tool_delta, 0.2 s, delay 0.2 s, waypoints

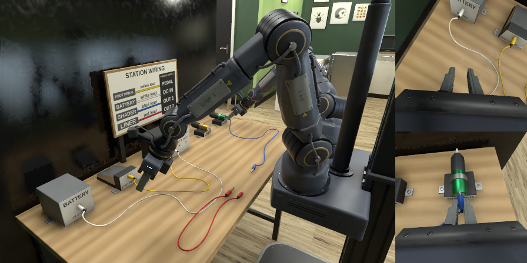R 191 523 1445, -57 72 39, 56 0 83, 11. L -164 423 606, -47 88 8, 18 0 98, 24. Base. Camera 1398, 0 39 92, 100 1 0

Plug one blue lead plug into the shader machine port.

R492500495500491500490 L500500500499500501500 B500500499
